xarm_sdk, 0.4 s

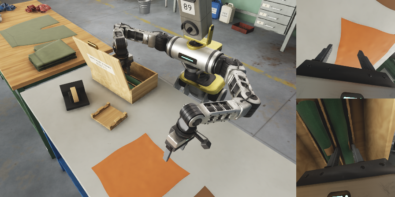R 302 -294 40, -8 0 -100, -100 0 8, 37. L 581 272 87, 12 -15 -98, 98 -12 13, 80. Base. Camera 1009 524 780, -56 -51 -66, -67 74 0
right.set_servo_cartesian([302.4, -294.3, 40.3, 175.7, 0.0, -90.1])
right.set_gripper_position(289)
left.set_servo_cartesian([581.1, 272.5, 86.6, 172.2, 7.7, 82.1])
left.set_gripper_position(616)
base.move(0.0, 0.0, 0.0)

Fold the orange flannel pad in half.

right.set_servo_cartesian([302.4, -294.4, 40.4, 175.6, 0.0, -90.1])
right.set_gripper_position(235)
left.set_servo_cartesian([581.2, 272.4, 86.4, 172.2, 7.7, 82.1])
base.move(0.0, -0.1, 0.0)
